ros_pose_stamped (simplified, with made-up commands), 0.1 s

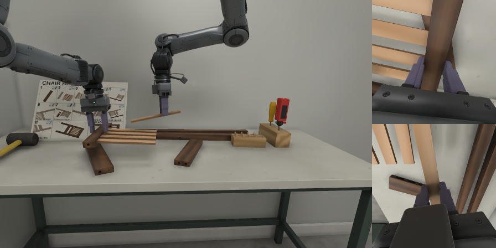R 315 -114 163, -2 -5 -100, 98 17 -3, 25. L 250 138 106, 0 -7 -100, 0 100 -7, 39. Base. Camera -601 -108 349, 96 -11 -25, -10 -99 4
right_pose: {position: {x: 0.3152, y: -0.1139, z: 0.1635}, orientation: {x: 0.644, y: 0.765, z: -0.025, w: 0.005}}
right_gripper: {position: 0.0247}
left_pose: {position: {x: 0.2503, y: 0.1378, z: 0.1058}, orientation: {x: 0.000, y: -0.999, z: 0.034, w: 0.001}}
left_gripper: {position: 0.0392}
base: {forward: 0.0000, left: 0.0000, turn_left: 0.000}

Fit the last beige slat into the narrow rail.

right_pose: {position: {x: 0.3426, y: -0.0730, z: 0.1588}, orientation: {x: 0.662, y: 0.749, z: -0.033, w: 0.017}}
right_gripper: {position: 0.0000}
left_pose: {position: {x: 0.2504, y: 0.1377, z: 0.1069}, orientation: {x: 0.001, y: -0.999, z: 0.037, w: 0.001}}
left_gripper: {position: 0.0000}
base: {forward: 0.0000, left: -0.0001, turn_left: 0.000}
